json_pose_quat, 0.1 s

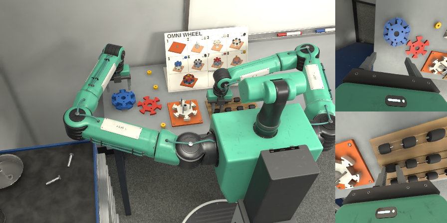R 471 16 36, 0 0 -100, -7 -100 0, 27. L 568 468 158, 0 0 -100, 0 -100 0, 85. Base. Camera -615 450 1362, 64 -11 -76, -17 -99 1
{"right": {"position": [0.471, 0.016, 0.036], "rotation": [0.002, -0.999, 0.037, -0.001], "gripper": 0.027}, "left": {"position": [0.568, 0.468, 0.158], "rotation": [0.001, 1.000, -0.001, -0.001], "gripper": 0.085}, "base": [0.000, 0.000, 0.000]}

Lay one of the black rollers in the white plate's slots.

{"right": {"position": [0.471, 0.020, 0.061], "rotation": [0.001, -0.997, 0.080, -0.001], "gripper": 0.013}, "left": {"rotation": [0.000, 1.000, -0.002, -0.001]}}
